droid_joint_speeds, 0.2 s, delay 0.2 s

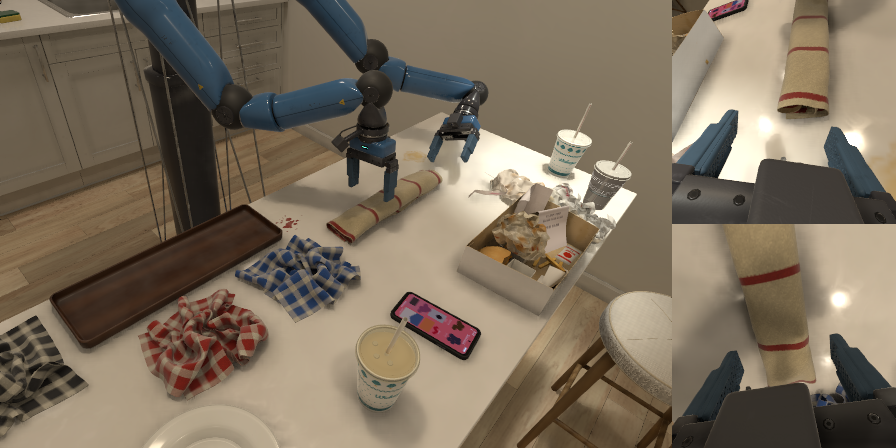R joints -30 34 80 -4 -107 -61, 576 55 1008, 14 0 -99, 99 -1 14, 94. L joints 37 40 45 56 -104 -135, 596 375 983, 24 -82 -52, -91 0 -42, 94. Torso joints 753. Base. Camera 1044 -642 1560, -49 61 -63, 73 68 9

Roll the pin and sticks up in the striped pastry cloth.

[-0.07, -0.12, 0.26, -0.17, 0.11, 0.02, 0.00, 0.00, -0.02, 0.05, 0.01, -0.02, 0.02, 0.00, 0.000, 0.000, 0.000, 0.00]
